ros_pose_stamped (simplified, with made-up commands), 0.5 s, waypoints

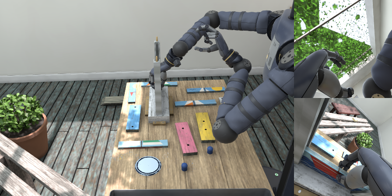R 603 -30 109, 2 1 -100, 98 21 2, 7, tips 16 36 125, 25 57 126, 7 58 125, -10 43 56, -22 42 51. L 419 -42 360, 100 -3 0, 1 24 -97, 61, tips 15 -8 124, 24 -84 125, 7 -84 126, -10 -41 66, -22 -39 60. Base. Camera 328 1102 779, 24 -81 -53, -97 -25 -5
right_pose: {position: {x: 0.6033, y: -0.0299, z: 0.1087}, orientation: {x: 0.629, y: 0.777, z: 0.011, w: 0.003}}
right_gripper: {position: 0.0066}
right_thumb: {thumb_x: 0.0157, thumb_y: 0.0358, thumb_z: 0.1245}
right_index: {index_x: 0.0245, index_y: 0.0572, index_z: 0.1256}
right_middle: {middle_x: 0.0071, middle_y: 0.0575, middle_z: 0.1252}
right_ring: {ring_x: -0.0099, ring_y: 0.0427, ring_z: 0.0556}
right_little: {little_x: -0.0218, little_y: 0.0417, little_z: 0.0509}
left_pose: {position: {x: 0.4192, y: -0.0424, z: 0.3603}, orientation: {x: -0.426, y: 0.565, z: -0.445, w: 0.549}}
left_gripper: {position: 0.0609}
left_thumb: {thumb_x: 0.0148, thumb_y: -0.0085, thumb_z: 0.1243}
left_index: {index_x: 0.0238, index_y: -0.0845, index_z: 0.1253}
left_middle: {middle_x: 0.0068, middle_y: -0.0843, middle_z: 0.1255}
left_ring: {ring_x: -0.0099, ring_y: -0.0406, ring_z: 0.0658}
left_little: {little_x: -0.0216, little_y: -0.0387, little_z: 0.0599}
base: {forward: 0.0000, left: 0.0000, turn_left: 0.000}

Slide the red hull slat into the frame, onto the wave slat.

right_pose: {position: {x: 0.6035, y: -0.0296, z: 0.1065}, orientation: {x: 0.629, y: 0.777, z: 0.011, w: 0.004}}
right_gripper: {position: 0.0000}
right_thumb: {thumb_x: 0.0162, thumb_y: 0.0377, thumb_z: 0.1235}
right_index: {index_x: 0.0240, index_y: 0.0562, index_z: 0.1251}
right_middle: {middle_x: 0.0071, middle_y: 0.0570, middle_z: 0.1246}
right_ring: {ring_x: -0.0100, ring_y: 0.0430, ring_z: 0.0553}
right_little: {little_x: -0.0211, little_y: 0.0408, little_z: 0.0516}
left_pose: {position: {x: 0.4187, y: -0.0424, z: 0.3600}, orientation: {x: -0.426, y: 0.565, z: -0.445, w: 0.549}}
left_gripper: {position: 0.0514}
left_thumb: {thumb_x: 0.0148, thumb_y: -0.0135, thumb_z: 0.1243}
left_index: {index_x: 0.0238, index_y: -0.0810, index_z: 0.1253}
left_middle: {middle_x: 0.0063, middle_y: -0.0813, middle_z: 0.1250}
left_ring: {ring_x: -0.0099, ring_y: -0.0406, ring_z: 0.0654}
left_little: {little_x: -0.0213, little_y: -0.0386, little_z: 0.0599}
base: {forward: -0.0001, left: 0.0000, turn_left: 0.001}
